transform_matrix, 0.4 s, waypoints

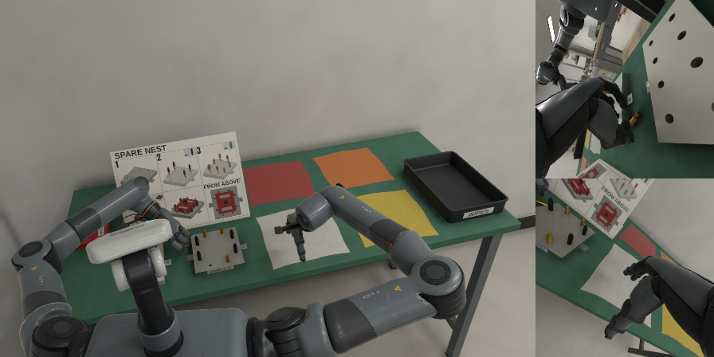R 501 -265 921, 0 0 -100, 99 17 0, 96, tips 17 -13 122, 29 106 123, 6 107 125, -18 107 121. L 603 91 844, 22 -45 -87, 79 60 -11, 11, tips 17 -27 108, 26 -66 109, 6 -44 75, -13 -40 67. Base. Camera -386 -205 1778, 82 1 -58, -2 -100 -6
right matrix: -0.168 0.986 -0.002 0.501 0.986 0.168 -0.003 -0.265 -0.003 -0.002 -1.000 0.921; gripper: 0.096; thumb: 0.017 -0.013 0.122; index: 0.029 0.106 0.123; middle: 0.006 0.107 0.125; ring: -0.018 0.107 0.121
left matrix: -0.567 0.795 0.216 0.603 0.667 0.597 -0.445 0.091 -0.483 -0.109 -0.869 0.844; gripper: 0.011; thumb: 0.017 -0.027 0.108; index: 0.026 -0.066 0.109; middle: 0.006 -0.044 0.075; ring: -0.013 -0.040 0.067
base: 0.000 0.000 0.000

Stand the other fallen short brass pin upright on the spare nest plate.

right matrix: -0.168 0.986 -0.001 0.501 0.986 0.168 -0.003 -0.265 -0.003 -0.002 -1.000 0.922
left matrix: -0.560 0.801 0.211 0.603 0.674 0.589 -0.446 0.094 -0.482 -0.107 -0.870 0.820; gripper: 0.012; thumb: 0.017 -0.026 0.108
